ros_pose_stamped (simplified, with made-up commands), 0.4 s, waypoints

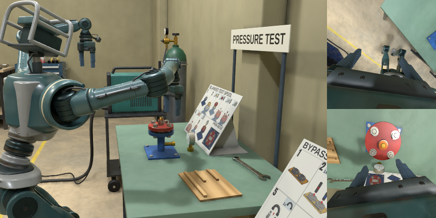R 527 -239 193, 1 1 -100, 15 99 1, 79. L 390 284 378, 0 0 -100, 0 -100 0, 110. Base. Camera -413 -1280 499, 64 74 -21, 76 -65 0
right_pose: {position: {x: 0.5268, y: -0.2394, z: 0.1928}, orientation: {x: 0.076, y: 0.997, z: 0.003, w: 0.003}}
right_gripper: {position: 0.0785}
left_pose: {position: {x: 0.3903, y: 0.2841, z: 0.3778}, orientation: {x: 1.000, y: 0.001, z: 0.001, w: 0.000}}
left_gripper: {position: 0.1100}
base: {forward: 0.0000, left: 0.0000, turn_left: 0.000}

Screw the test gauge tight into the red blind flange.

right_pose: {position: {x: 0.5638, y: -0.2596, z: 0.1777}, orientation: {x: -0.337, y: 0.942, z: 0.000, w: 0.006}}
left_pose: {position: {x: 0.3905, y: 0.2839, z: 0.3779}, orientation: {x: 1.000, y: 0.000, z: 0.000, w: 0.000}}
base: {forward: -0.0001, left: -0.0001, turn_left: 0.000}
